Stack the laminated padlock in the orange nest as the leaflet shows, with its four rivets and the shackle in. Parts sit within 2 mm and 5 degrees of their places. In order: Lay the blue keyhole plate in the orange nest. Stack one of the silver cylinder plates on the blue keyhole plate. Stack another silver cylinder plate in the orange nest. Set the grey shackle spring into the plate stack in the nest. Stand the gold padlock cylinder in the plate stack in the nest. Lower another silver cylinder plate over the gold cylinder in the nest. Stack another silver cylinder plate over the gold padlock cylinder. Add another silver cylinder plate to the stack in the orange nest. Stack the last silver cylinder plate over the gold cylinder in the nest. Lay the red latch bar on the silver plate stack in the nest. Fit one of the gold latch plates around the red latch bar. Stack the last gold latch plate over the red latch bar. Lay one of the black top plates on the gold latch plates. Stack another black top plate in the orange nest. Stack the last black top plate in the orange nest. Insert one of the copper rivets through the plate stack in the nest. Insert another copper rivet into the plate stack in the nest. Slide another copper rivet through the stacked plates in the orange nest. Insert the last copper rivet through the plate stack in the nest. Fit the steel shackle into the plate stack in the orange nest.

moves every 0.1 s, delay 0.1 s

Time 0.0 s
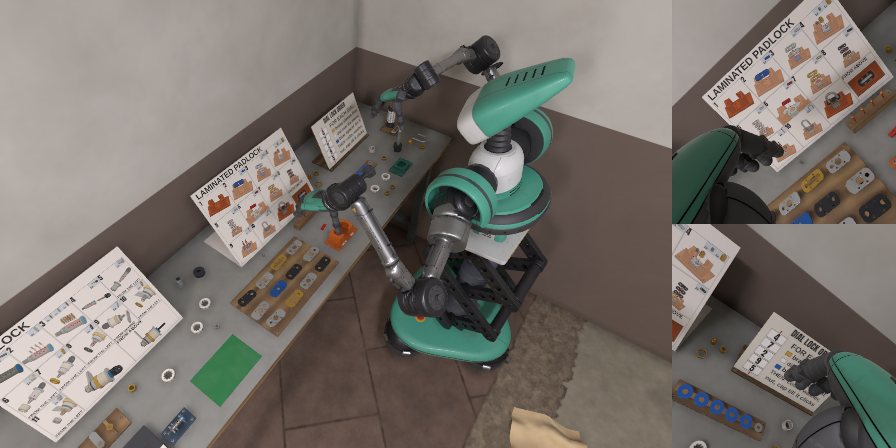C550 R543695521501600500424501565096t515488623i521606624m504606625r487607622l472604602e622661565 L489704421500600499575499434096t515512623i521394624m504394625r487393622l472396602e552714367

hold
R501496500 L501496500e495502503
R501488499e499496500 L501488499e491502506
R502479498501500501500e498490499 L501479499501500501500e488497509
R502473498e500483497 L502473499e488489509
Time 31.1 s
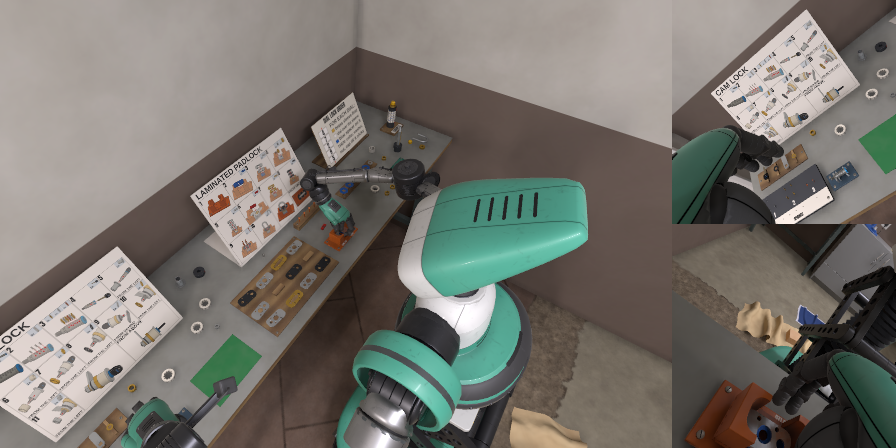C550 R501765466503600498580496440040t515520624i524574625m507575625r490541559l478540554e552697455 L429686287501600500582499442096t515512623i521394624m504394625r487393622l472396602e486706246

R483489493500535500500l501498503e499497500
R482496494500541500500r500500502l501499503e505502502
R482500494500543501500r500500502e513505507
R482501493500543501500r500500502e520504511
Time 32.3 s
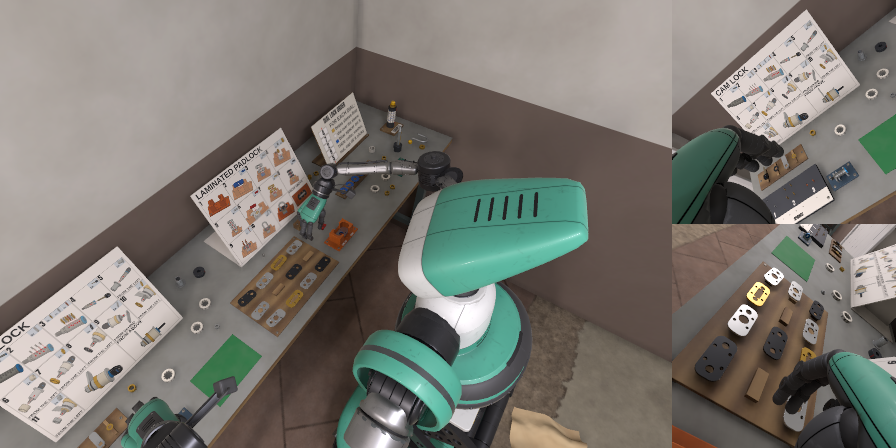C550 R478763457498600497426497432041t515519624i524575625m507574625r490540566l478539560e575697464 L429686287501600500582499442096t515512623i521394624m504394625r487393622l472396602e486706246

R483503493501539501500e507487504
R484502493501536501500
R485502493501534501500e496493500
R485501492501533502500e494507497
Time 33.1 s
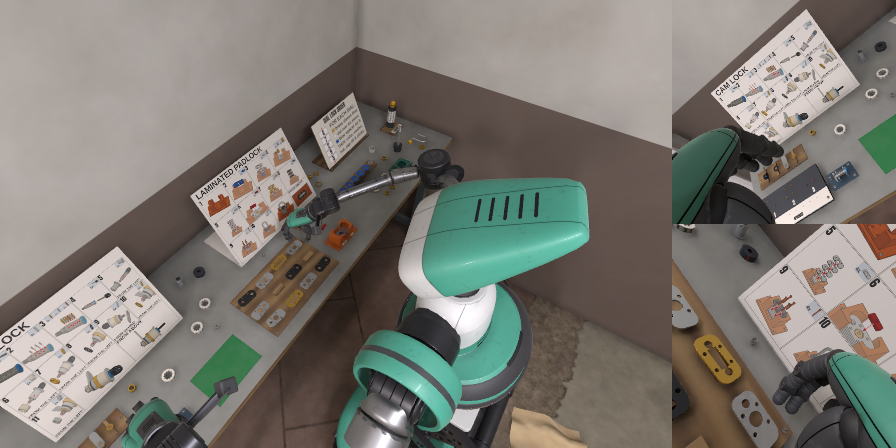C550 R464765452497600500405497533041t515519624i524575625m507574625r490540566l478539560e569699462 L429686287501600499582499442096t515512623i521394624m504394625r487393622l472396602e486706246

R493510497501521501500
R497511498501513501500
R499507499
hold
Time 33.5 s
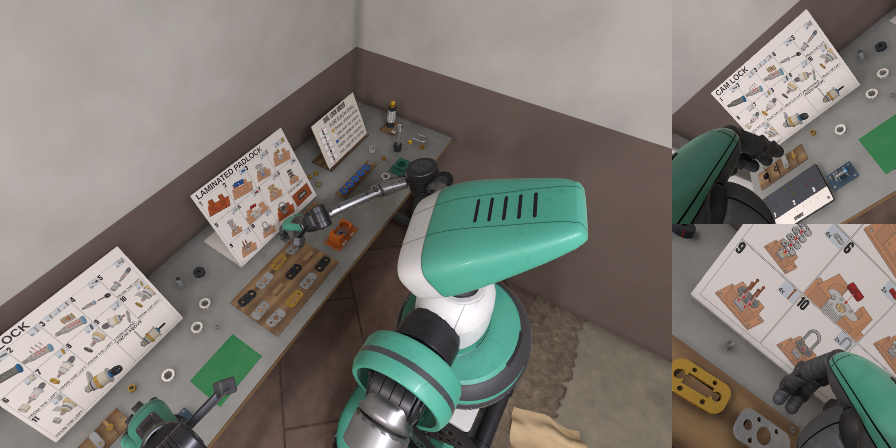C550 R461770451496600502418495557041t515519624i524575625m507574625r490540566l478539560e564702459 L429686287501600500582499442096t515512623i521394624m504394625r487393622l472396602e486706246

R500500500
hold
R500500500
R500503500
R500507500500501499500
R500510500
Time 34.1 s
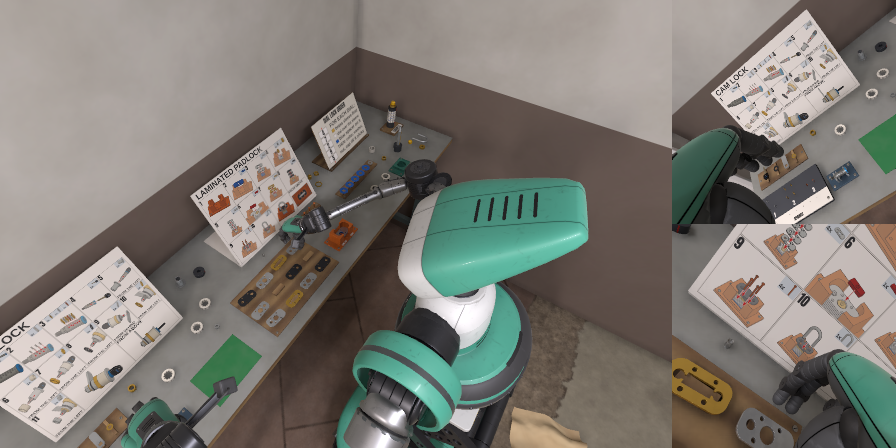C550 R461771451496600503418496557041t515519624i524575625m507574625r490540566l478539560e563703459 L429686287501600500582499442096t515512623i521394624m504394625r487393622l472396602e486706246

R500510500
R500509500
R500507500
hold
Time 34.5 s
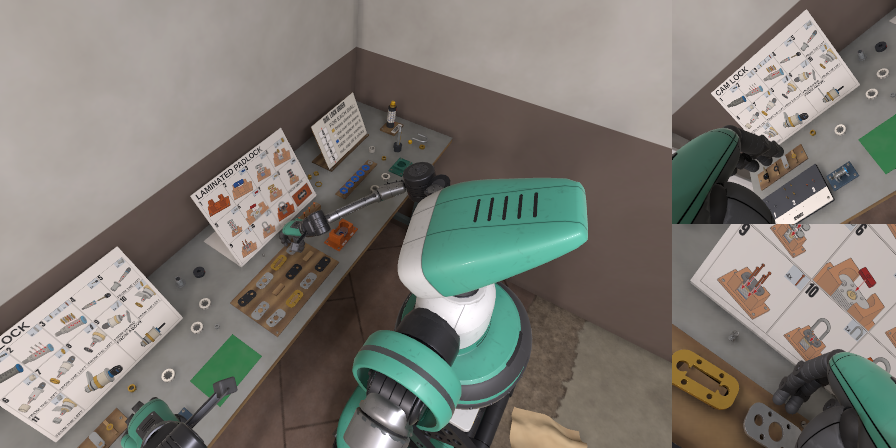C550 R461775451497600503418496557041t515519624i524575625m507574625r490540566l478539560e563705458 L429686287501600500582499442096t515512623i521394624m504394625r487393622l472396602e486706246

hold
Rt500503500i500497500m500496500
Rt500504500i500495500m500495500
Rm500495500
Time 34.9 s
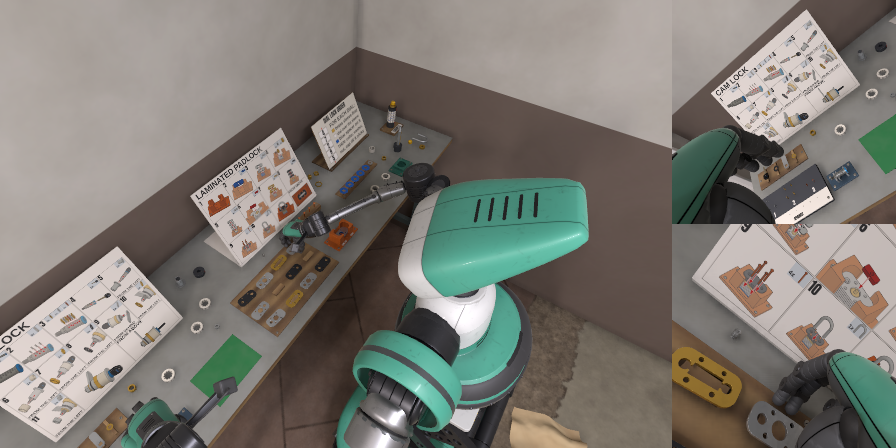C550 R461775451497600503418496557036t515521624i524572625m507571625r490540566l478539560e563705458 L429686287501600500582499442096t515512623i521394624m504394625r487393622l472396602e486706246

Rt500504500i500495500m500495500
Rt500504500i500495500m500495500
Ri500495500m500494500
Rt501500500i500499500m500499500
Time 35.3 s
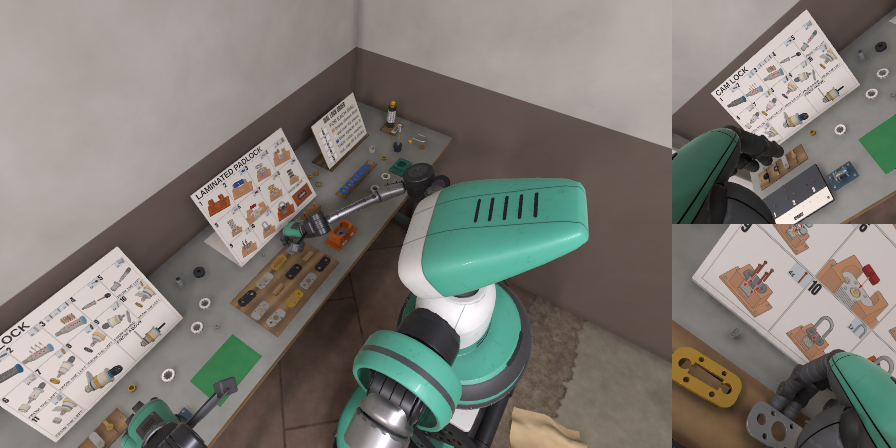C550 R461775451497600503418496557030t515523624i524567626m507567626r490540566l478539560e563705458 L429686287501600500582499442096t515512623i521394624m504394625r487393622l472396602e486706246

Rt501506499i500498499m500497498l500500499
Rt501511498i499496499m499496498r500500497l501500497
Rt501515496i499494498m499494497
R501499500t501514497r500500497
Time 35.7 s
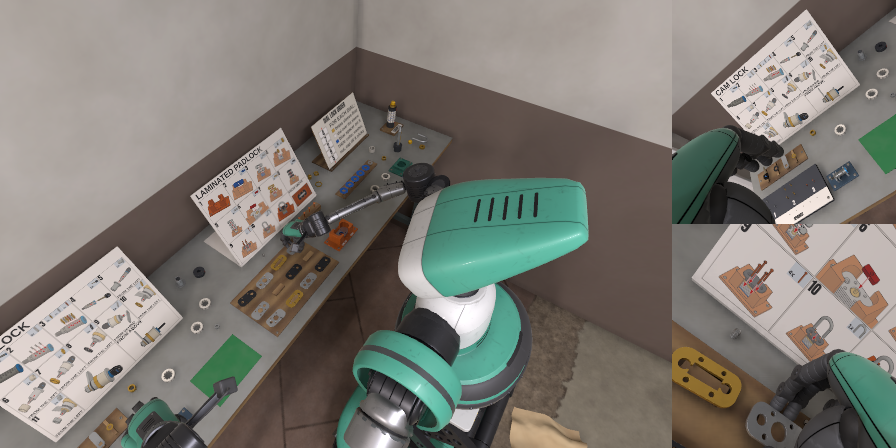C550 R461775451497600503418496557028t515523624i524567625m506566625r490540564l479539558e563705458 L429686287501600500582499442096t515512623i521394624m504394625r487393622l472396602e486706246

R501492500t501514497i499493499m500493498r500500497l501500498
R502482501l501500498e503489505
R507473503t500513497r500500497l500500498
R516470506i500493498r500500497l500500498
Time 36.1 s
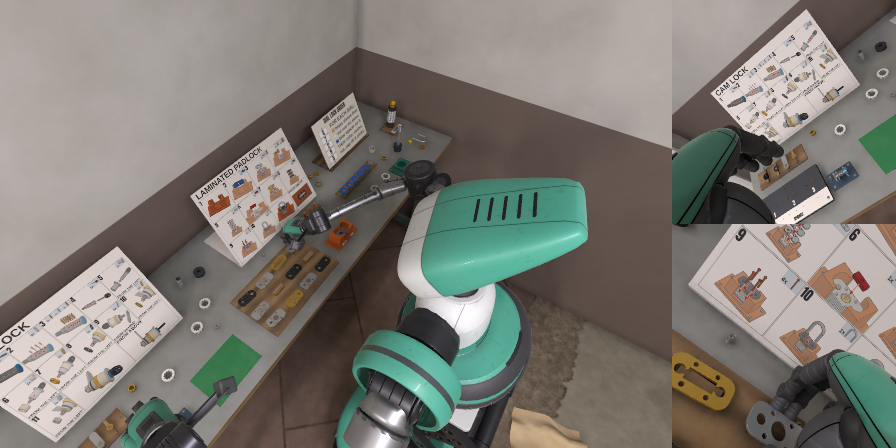C550 R463769452497600503418496557028t515524624i523567626m506566625r490540561l479539555e565701460 L429686287501600499582499442096t515512623i521394624m504394625r487393622l472396602e486706246

R530475511499500500500
R541483516r500501497l500501498
R548493518
R550498518e550489508
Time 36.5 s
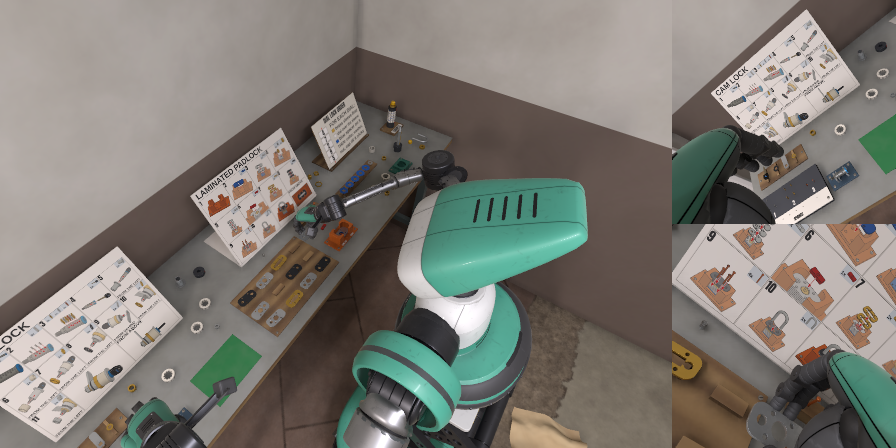C550 R478761457496600502418496558028t515524624i524566625m506566626r490541558l479540553e581697465 L429686287501600500582499442096t515512623i521394624m504394625r487393622l472396602e486706246

R550500518r500501499l500501499
R547500517
R540504514
R531507512r499501499l500501499
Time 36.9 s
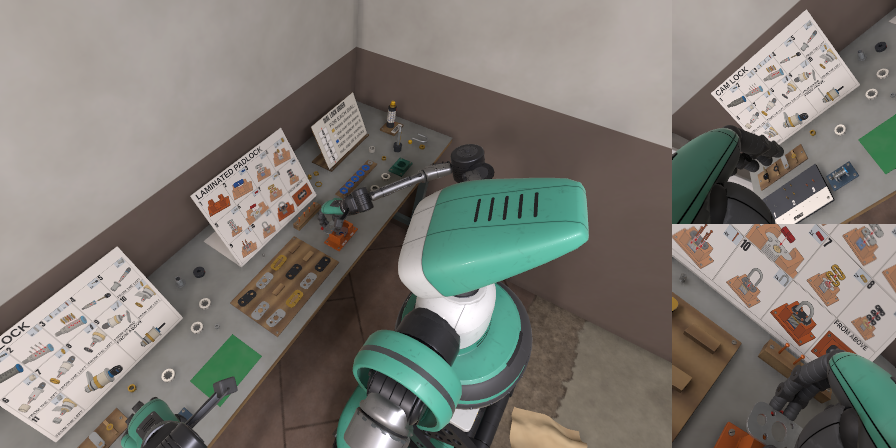C550 R498762464496600502418496557028t514524624i524566625m506566626r490542557l478541552e601693465 L429686287501600500582499442096t515512623i521394624m504394625r487393622l472396602e486706246

R519511508
R509512503
R502508501
R500503500
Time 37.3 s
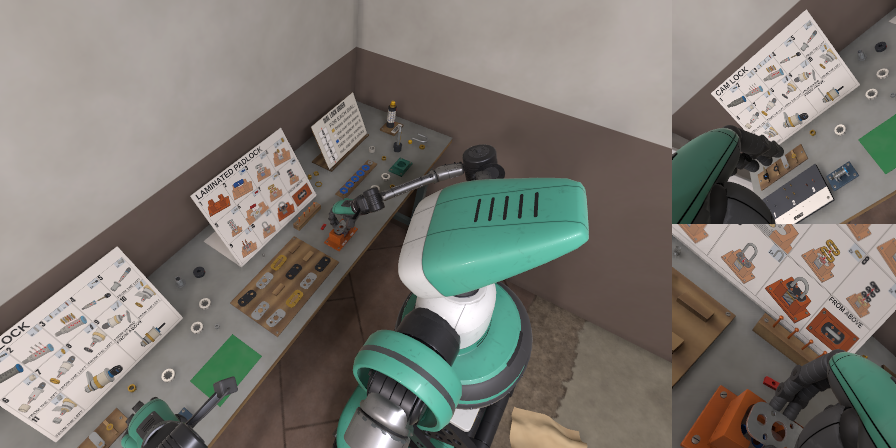C550 R503766466497600502418496558028t514524624i524566625m506566626r490542556l478542551e606693464 L429686287501600500582499442096t515512623i521394624m504394625r487393622l472396602e486706246

hold
hold
R500501500501500499500
R500502500501501499500
R500502499
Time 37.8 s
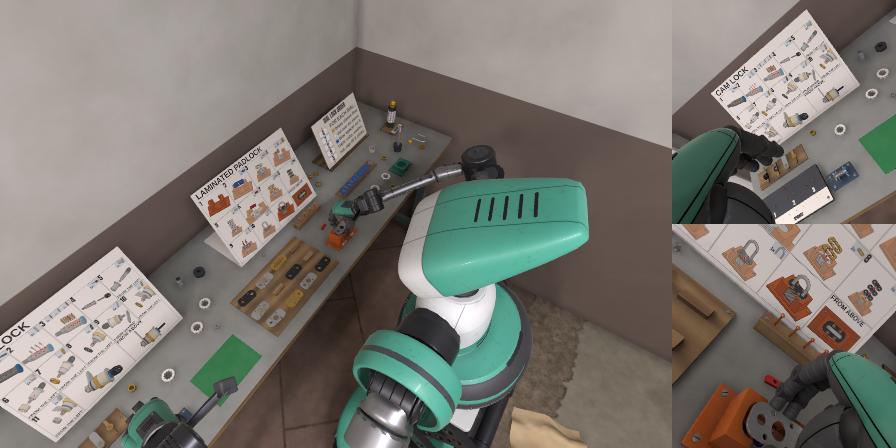C550 R503767466498600503419496558028t514524624i524566625m506566626r490542556l478542551e605694465 L429686287501600500582499442096t515512623i521394624m504394625r487393622l472396602e486706246

R500502499
R500502500
R500503500t502513497r500501500
R500503500
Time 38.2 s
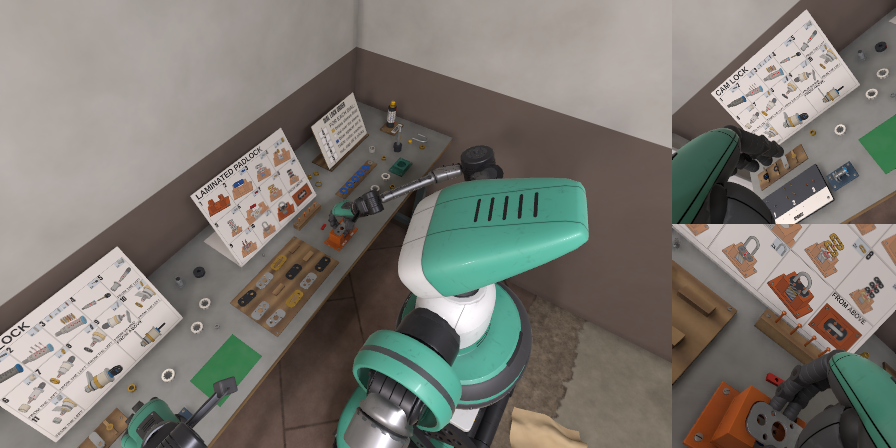C550 R503768466498600503419496558028t515524624i524566625m506566626r490542556l478542551e605694465 L429686287501600500582499442096t515512623i521394624m504394625r487393622l472396602e486706246

R500503500
hold
hold
hold
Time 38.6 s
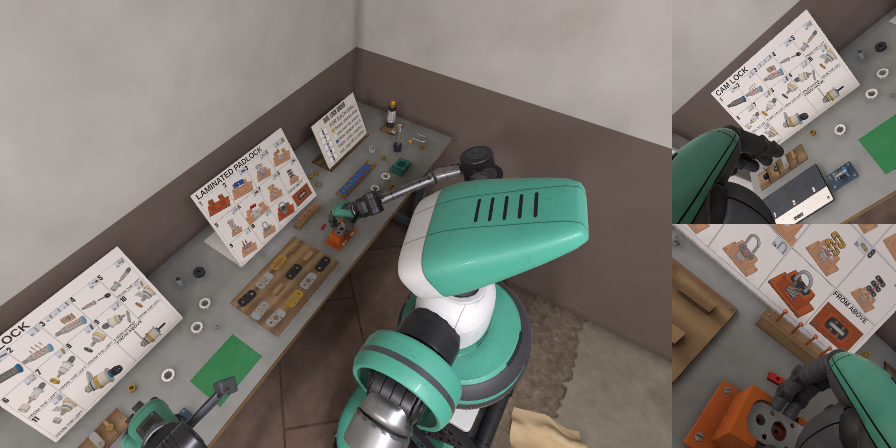C550 R503768466498600503419496558028t515524624i524566625m506566626r490543556l478542551e605694465 L429686287501600500582499442096t515512623i521394624m504394625r487393622l472396602e486706246

R500497499
R500495499
R500493500
R500493500
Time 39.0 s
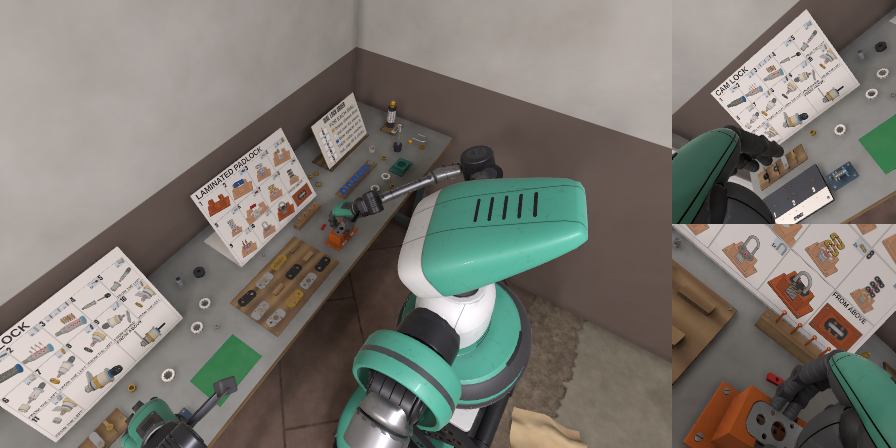C550 R503767466498600503419497558028t515524624i524566625m506566626r490543556l478542551e605694465 L429686287501600499582499442096t515512623i521394624m504394625r487393622l472396602e486706246

R500495500501500500500
hold
hold
hold
R500502501500499500500
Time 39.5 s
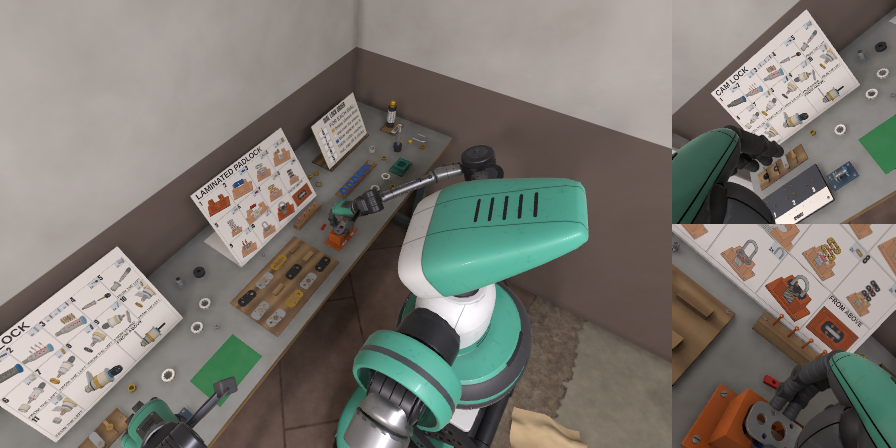C550 R503766466498600504419496558028t515524624i524566625m506566626r490543556l478542551e605694465 L429686287501600500582499442096t515512623i521394624m504394625r487393622l472396602e486706246

R500503501500498500500
R501504500500498500500
R500503500
R500502500
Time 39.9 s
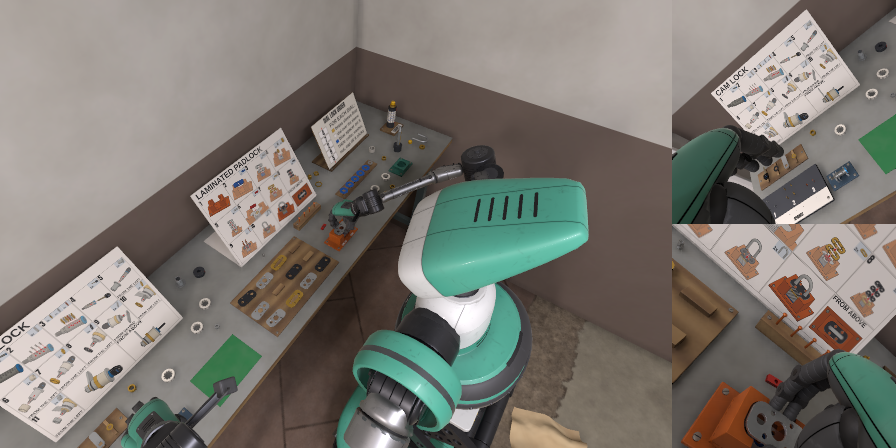C550 R503767466498600504417496556028t515524624i524566625m506566626r490543556l478542551e605694464 L429686287501600500582499442096t515512623i521394624m504394625r487393622l472396602e486706246

R500502500
R500503500
R500503500
hold
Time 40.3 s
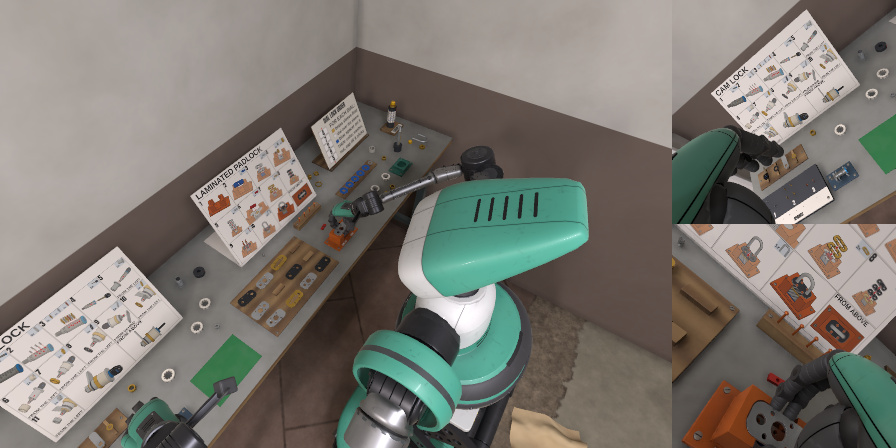C550 R503768466497600504417496556028t515524624i524566625m506566626r490543556l478542551e605695464 L429686287501600500582499442096t515512623i521394624m504394625r487393622l472396602e486706246

hold
hold
R500497500
R500494500
